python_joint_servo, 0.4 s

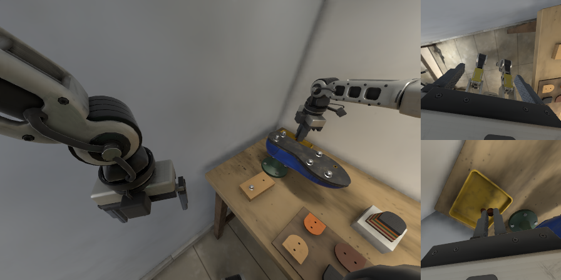R joints 99 58 -121 63 -75 73 -73, 495 -479 90, -1 0 -100, -97 26 1, 13. L joints 153 3 -139 133 -37 33 -111, 271 68 182, 0 0 -100, 0 -100 0, 110. Torso joints 412. Base. Camera 122 -17 492, 72 -15 -67, -21 -98 0
right.servo_j([1.730, 1.012, -2.107, 1.102, -1.307, 1.268, -1.281])
right.gripper.move(0.013)
left.servo_j([2.670, 0.044, -2.430, 2.322, -0.648, 0.573, -1.933])
left.gripper.move(0.110)
torso.move(0.412)
base.move(0.000, 0.000, 0.000)

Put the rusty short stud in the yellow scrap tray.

right.servo_j([1.719, 1.015, -2.107, 1.106, -1.310, 1.249, -1.266])
right.gripper.move(0.000)
left.servo_j([2.669, 0.045, -2.430, 2.321, -0.648, 0.574, -1.933])
